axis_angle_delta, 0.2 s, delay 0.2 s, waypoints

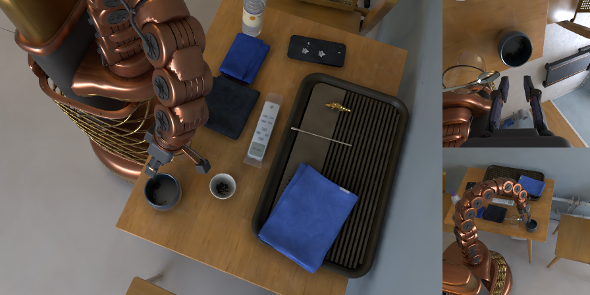R 323 -339 141, -27 -30 -91, -11 -93 34, 29. Camera 563 -518 999, -12 30 -94, 93 36 -1

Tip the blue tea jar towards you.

position: 0.0 -4.3 -3.0; rotation: 0.05 -0.46 -0.89 25.4
